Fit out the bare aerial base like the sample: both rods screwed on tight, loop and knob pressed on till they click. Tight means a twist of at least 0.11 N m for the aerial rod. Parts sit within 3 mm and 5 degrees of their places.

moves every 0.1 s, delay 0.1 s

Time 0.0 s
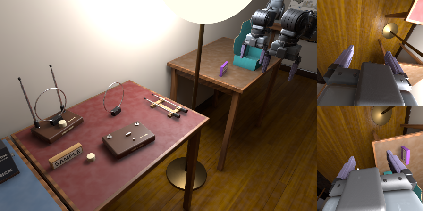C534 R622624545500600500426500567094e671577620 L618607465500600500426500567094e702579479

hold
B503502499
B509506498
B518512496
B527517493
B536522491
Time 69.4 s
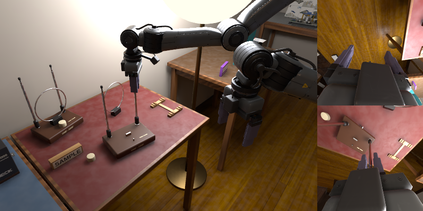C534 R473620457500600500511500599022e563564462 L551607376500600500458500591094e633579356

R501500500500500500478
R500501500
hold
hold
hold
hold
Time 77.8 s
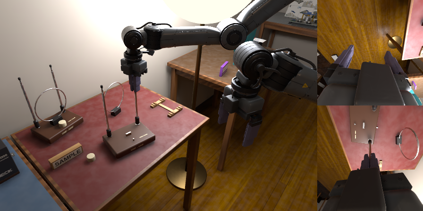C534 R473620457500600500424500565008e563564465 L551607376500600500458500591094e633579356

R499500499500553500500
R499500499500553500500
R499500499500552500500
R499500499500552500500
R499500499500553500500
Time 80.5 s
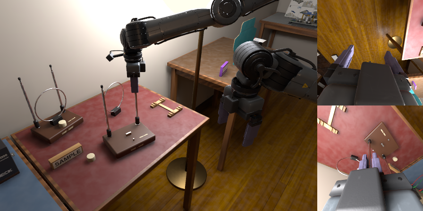C534 R473620456500600500512500401016e549541450 L550607376500600500458500591094e633579356

R501501500500449500500
R500500501500448500500
R500500500500448500500
R500500500500448500500
R500500500500449500500e512520509
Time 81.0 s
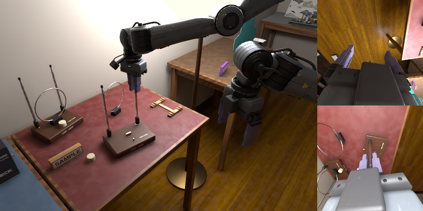C534 R473620457500600500589500455016e552548452 L551607376500600500458500591094e633579356

R500500500500449500500
R501501500499448500500
R500500500499448500500
R500500500500448500500
R500500500500449500500
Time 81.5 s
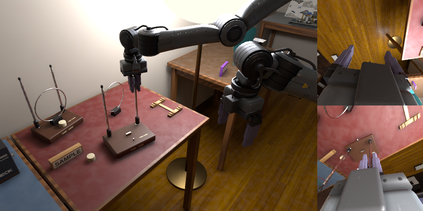C534 R473620456500600500587500550016e558558457 L551607376500600500458500591094e633579356

R500500501499449500500
R500500501499449500500
R500500500500449500500
R499500499500449500500
R499500500500449500500
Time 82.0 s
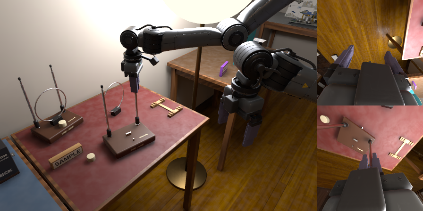C534 R473620457500600501507499600016e562564461 L551607376500600500458500591094e633579356

R500500500499448500500
R501500500499448500500
R500500500500449500500
R499500501500449500500
R499500500500449500500
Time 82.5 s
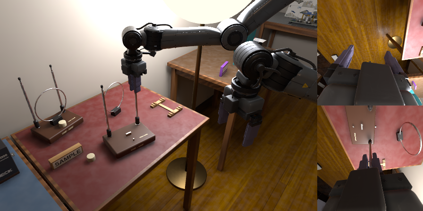C534 R473620456500600501420500560016e563565464 L551607376500600500458500591094e633579356

R500500500500449500500
R500500500499448500500
R500500500499448500500
R500500500500449500500
R500500499500449500500
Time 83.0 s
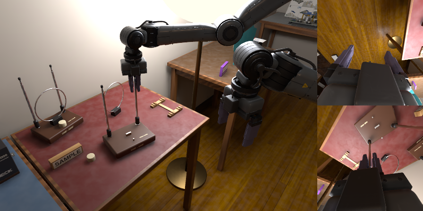C534 R473620457500600500406500466016e560561467 L551607376500600500458500591094e633579356

R500500500500449499500e490488507
R500499500500448499500
R500500500500448500500
R500499500499449500500
R500500500499451500484
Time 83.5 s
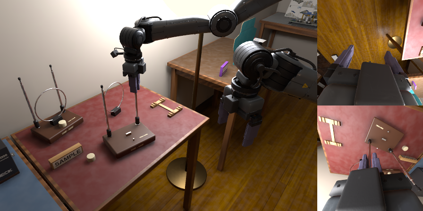C534 R473620456500600501477500403016e554554471 L550607376500600500458500591094e633579356

R500500500500460500500
R500500501500472500500
R500500500500486500500
hold
hold
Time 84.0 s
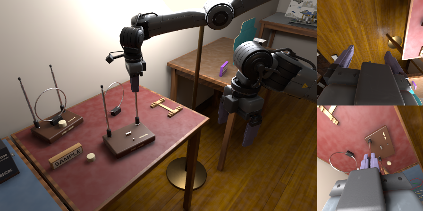C534 R473620457500600500531500405009e551548474 L550607376500600500458500591094e633579356

R500500499500500500500
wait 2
R500500499500522500500e505508497
R500500499500544500500
R500500499500552500500
R500500499500553500500
R500500499500552500500e512518491
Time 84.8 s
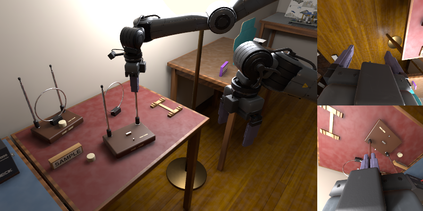C534 R473620457500600500480500402008e553552472 L551607376500600500458500591094e633579356

R500500499500552500500
R500500498500553500500
R499500498500553500500
R499500498500553500500
R500500498500553500500
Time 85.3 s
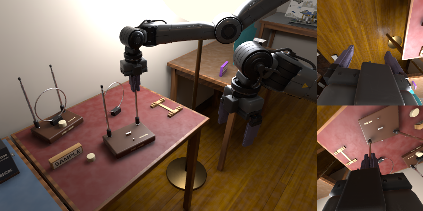C534 R473620457500600501407500463008e559560468 L551607376500600500458500591094e633579356

R500500498500552501500
R499500498500552501500
R499500498499553500500
R499500498499552500500
R499500498500552501500
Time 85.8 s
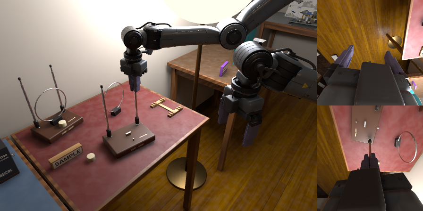C534 R473620457500600500418500557008e563564465 L551607376500600500458500591094e633579356

R499500498500553501500
R499500498500553500500
R499500498500552500500
R500500498500553501500
R500500498500553501500
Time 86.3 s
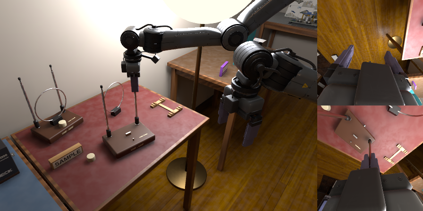C534 R473620457500600500503500600008e563564462 L551607376500600500458500591094e633579356

R499500498500552500500
R499500499500552500500
R500500499500553501500
R500500499500553500500
R500500499500553500500e488482488
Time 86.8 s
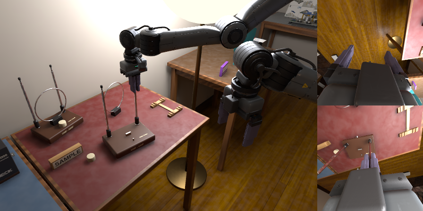C534 R473621457500600500585500552008e560560458 L550607376500600500458500591094e633579356

R500500499500552500500
R500500500500552500500
R500500500500553500500
R501500500500553500500
R501500499500552500500
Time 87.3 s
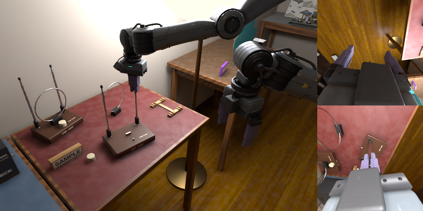C534 R473621457500600500590500457008e553550452 L550607376500600500458500591094e633579356

R501500499500552500500
R501500499500550500510
R501500499500540500508
R501500499500528500500
R501500499500515500500
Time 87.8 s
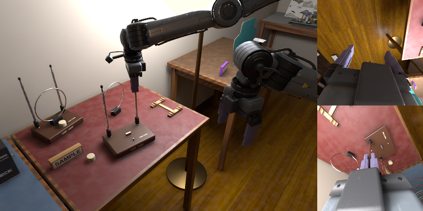C534 R473621457500600500521501402008e549542450 L550607376500600500458500591094e633579356

R500500500500505500500
hold
hold
hold
hold
R500500501500478500500e503508502
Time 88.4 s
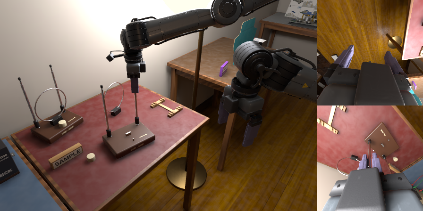C534 R473621456500600500507500400016e549541450 L551607376500600500458500591094e633579356

R500500500500456500500
R501501500500449500500
R500500500500448500500
R500500500500448500500e508516506
R500500500500448499500
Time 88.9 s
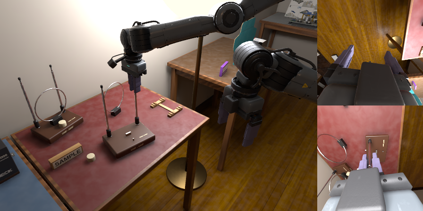C534 R473621457500600501578501438016e552547451 L550607376500600500458500591094e633579356

R500500500500448499500
R499500500499448500500e511520510
R500501500499449500500
R501501501500449500500
R500499500500449500500
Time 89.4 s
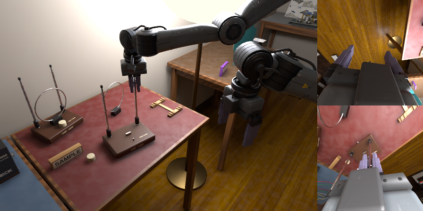C534 R473621457500600500595500531016e557556456 L551607376500600500458500591094e633579356

R500500500499449500500
R500500500499449500500
R500500500500449500500
R500500500500449500500
R500500500499448500500
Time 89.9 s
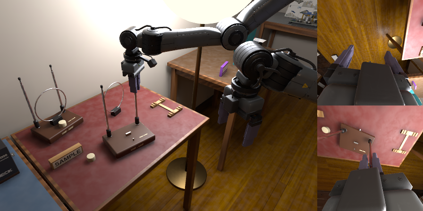C534 R473621456500600501526499597016e562563461 L551607376500600500458500591094e633579356

R500500500499448500500
R500500500500449500500
R500500500500449500500
R499500500499449500500
R499500500499449500500
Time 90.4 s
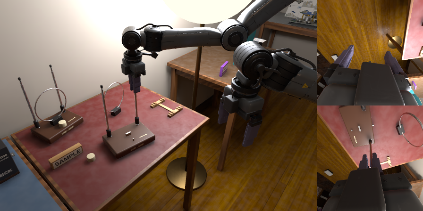C534 R473621456500600500433500575016e563565463 L551607376500600500458500591094e633579356

R500500500500448500500
R500500500500448500500
R500500500500449500500
R500500500500449500500
R500500500500449500500
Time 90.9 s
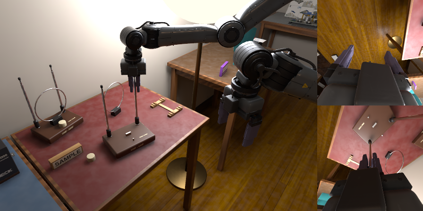C534 R473621457500600501401500485016e561563466 L550607376500600500458500591094e633579356

R500500500499449500500
R500500500499449499500
R500500500500449499500
R499499500500449500500
R500500500500449500500e491486507
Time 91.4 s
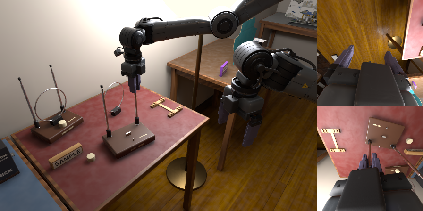C534 R473621456500600501458500409016e555555471 L550607376500600500458500591094e633579356

R500500500500450500484
R500500500499460500500
R500499501499472500500
R500500500500485500500
hold
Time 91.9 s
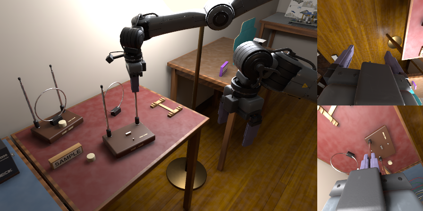C534 R473621457500600500530500405009e551548474 L550607376500600500458500591094e633579356

hold
hold
hold
R500500498500523500500
R500500498500545500500e509515494
R500500498500552500500
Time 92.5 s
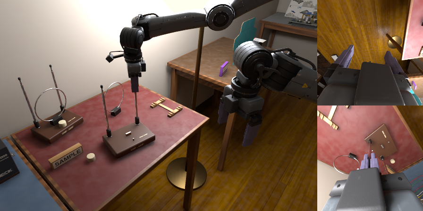C534 R473621457500600500509500400008e551549473 L550607376500600500458500591094e633579356

R500500499500552500500
R499500499500553500500
R500500498500553500500
R500500498500553500500
R500500498500553500500
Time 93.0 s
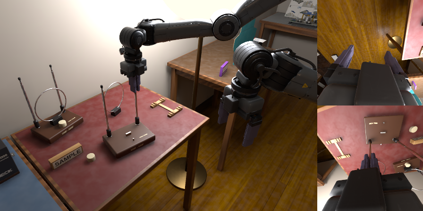C534 R473621457500600500422500437008e557557470 L551607376500600500458500591094e633579356

R500500499500553500500
R500500498500553500500
R500500498500553500500
R499500498500553500500
R499500499500553500500
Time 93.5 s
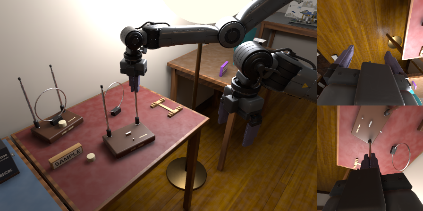C534 R473621457500600500405500530008e561563466 L551607376500600500458500591094e633579356

R500500498500553501500
R500500498500553501500
R499500498500553500500
R499500499499553500500
R500500498500553501500
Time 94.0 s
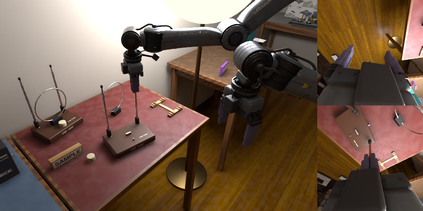C534 R473621457500600500473500596008e563564463 L551607376500600500458500591094e633579356

R500500498500553501500
R499500498500553500500
R499500498500553500500
R500500498500553501500e492490490
R500500499500553501500
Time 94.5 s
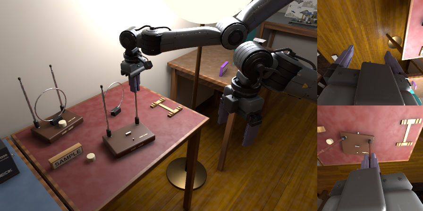C534 R473621457500600500566500575008e561562460 L551607376500600500458500591094e633579356

R500500499500553500500
R500500499500553500500
R500500498500553500500
R500500498500553500500
R500500498500553500500
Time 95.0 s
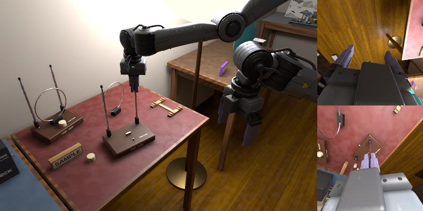C534 R473621457500600500599500487008e555554454 L551607376500600500458500591094e633579356

R500500499500553500500
R501500499500553500500
R501500498500553500500
R500500498500552500510
R500500498500542500508
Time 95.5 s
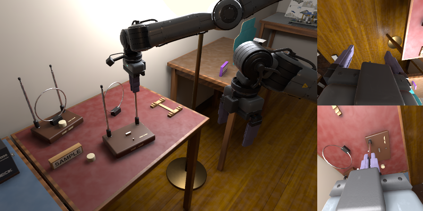C534 R473621457500600500543500410008e550544451 L550607376500600500458500591094e633579356

R501500498500529500500
R501500498500516500500
hold
hold
hold
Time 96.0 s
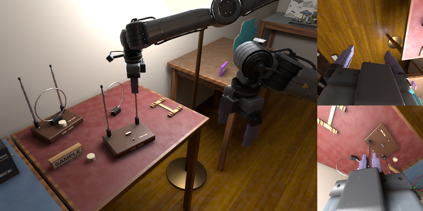C534 R473621456500600500508500400016e549541450 L551607376500600500458500591094e633579356

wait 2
R500500501500478500500e504509500
R500500501500456500500
R500500500500449500500
R499499500499449500500
R500500500500449500500e509517505
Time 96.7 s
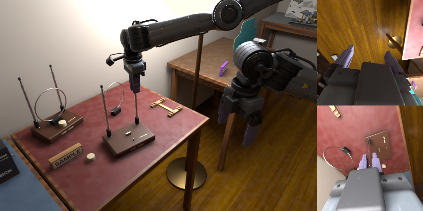C534 R473621457500600500557500418016e551545450 L551607376500600500458500591094e633579356

R501501500500448500500
R501501499500448500500
R499500500500448500500
R500500500500449500500
R500500501499449500500
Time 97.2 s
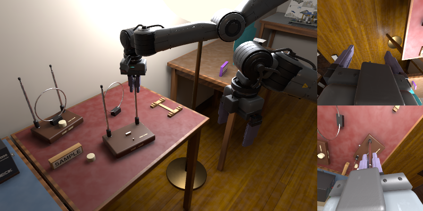C534 R473621456500600501600500502016e556554454 L551607376500600500458500591094e633579356

R500501500499449500500
R500500500500448500500
R500500500500448500500
R500500500500449500500
R500500500500449500500
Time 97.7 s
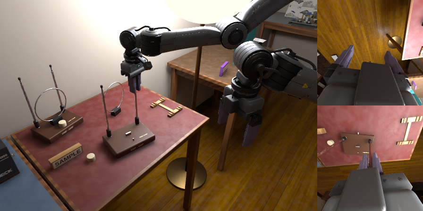C534 R473621456500600500553500585016e561562459 L551607376500600500458500591094e633579356

R500501500500449500500
R500500500499449500500
R500500500499449500500
R500500500500449500500
R500500500500449500500
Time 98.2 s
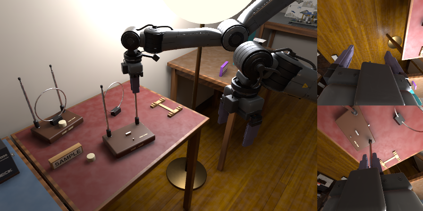C534 R473621457500600500458500591016e563565463 L551607376500600500458500591094e633579356

R499500500500449500500
R499500501500448500500
R500500500500448500500
R500500500500449500500
R500500500500449499500
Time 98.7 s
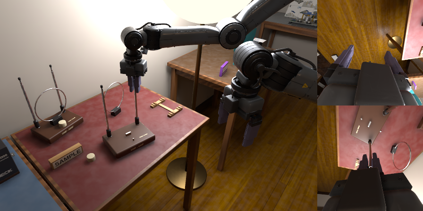C534 R473621457500600501401500515016e562564466 L550607376500600500458500591094e633579356

R500499500500449499500
R500499500499448500500
R500500500499449500500
R500500500500449500500
R500500500500449500500
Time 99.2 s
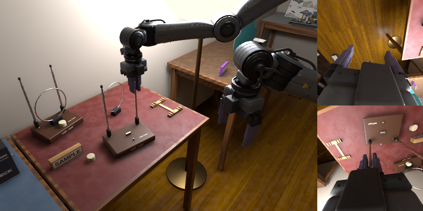C534 R473621457500600500433500425016e557558469 L551607376500600500458500591094e633579356

R500500500500449499500
R500500500500451499484e490484506
R500499500499460500500
R501500500499472500500
R500500500500485500500
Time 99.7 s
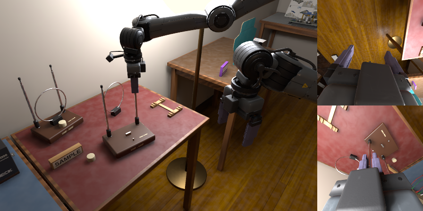C534 R473621457500600500518500402013e551549473 L550607376500600500458500591094e633579356

hold
hold
hold
hold
R500500499500521500500
R500500498500542500500
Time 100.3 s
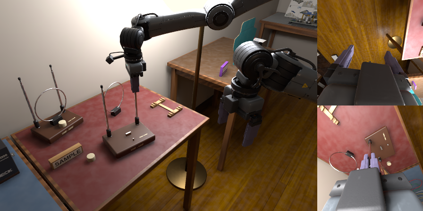C534 R473621457500600500532500405008e551548474 L550607376500600500458500591094e633579356

R500500498500550500500e510517493
R499500499500550500500
R499500499500551500500
R499500498500551500500
R500500499500551500500
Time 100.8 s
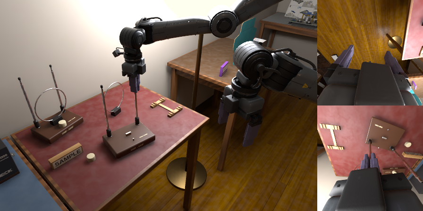C534 R473621457500600500449500414008e555555471 L551607376500600500458500591094e633579356

R500500498500551500500
R500500499500550500500
R500500499500550500500
R500500499500551500500
R500500498500551500500
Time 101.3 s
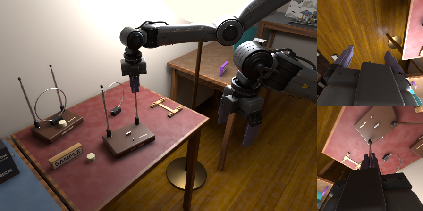C534 R473621457500600500400500491008e560562467 L551607376500600500458500591094e633579356

R500500498500550500500
R500500499500550500500
R500500499500551500500
R500500498500551500500
R500500498500550500500
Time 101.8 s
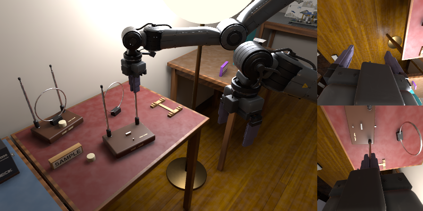C534 R473621457500600500434500575008e563565464 L551607376500600500458500591094e633579356

R500500499500549500524
R501500499500541500500
R501500499500530500500
R501500498500517500500
hold
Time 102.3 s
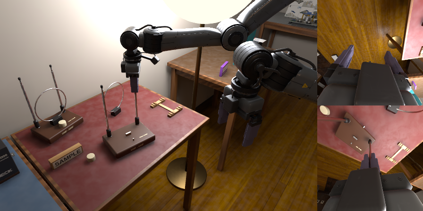C534 R473621457500600500504500600009e563564462 L550607376500600500458500591094e633579356

hold
hold
hold
hold
R500501501500500506500
R499502501501498512500
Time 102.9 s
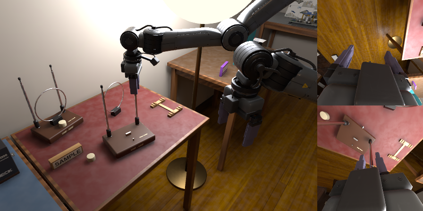C534 R473621456500600500510500599033e563564462 L551607376500600500458500591094e633579356

R500503500501497515500
R499501501501497517500
R499501501501497518500
R499503501501497518500e532520495
R499505500501497518500
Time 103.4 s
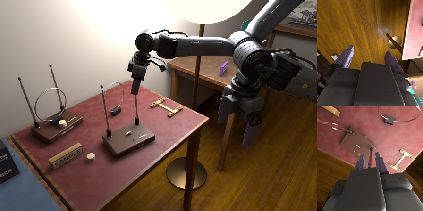C534 R472622457472596501505500600033e577576463 L551607376500600500458500591094e633579356

R499508500501497519500
R499518501501496519500
R499530500501496517500
R500540499500497513500
R500548500500498509500
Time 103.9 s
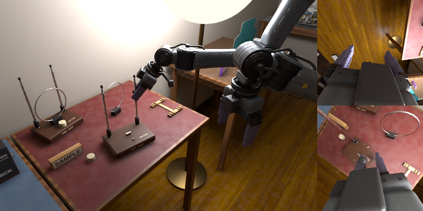C534 R472630457441581499498500600033e594585458 L551607376500600500458500591094e633579356

R500552500
R500549500499499502500
R500540499
R501530499
R500516500
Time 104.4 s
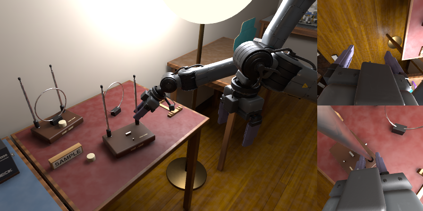C534 R472655457434575497496500600033e594584459 L551607376500600500458500591094e633579356

hold
R501501500
R501501500500500500468
R500501500
hold
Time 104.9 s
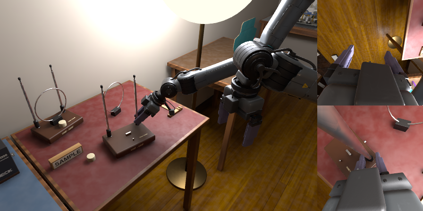C534 R472659457434575497496500600033e592584459 L551607376500600500458500591094e633579356

hold
hold
hold
hold
hold
R500500500500505500500
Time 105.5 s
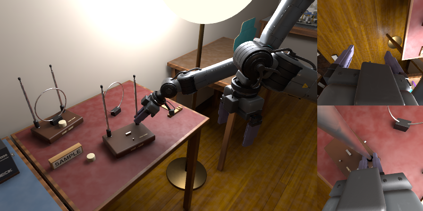C534 R472660457434575497496500600018e592584459 L551607376500600500458500591094e633579356

R500500501500512500500
R500501501500516500500
R500501501500517500500
R500500501500517500500
R500500501500515500500
